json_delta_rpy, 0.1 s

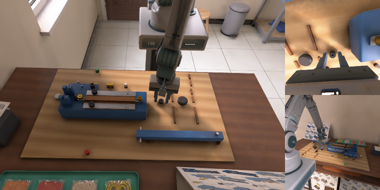R 497 -31 29, 0 -1 -100, -12 -99 1, 36. Base. Camera 978 -125 646, -63 2 -77, 0 100 3

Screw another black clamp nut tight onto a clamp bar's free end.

{"arm": {"grip": 0.10}}
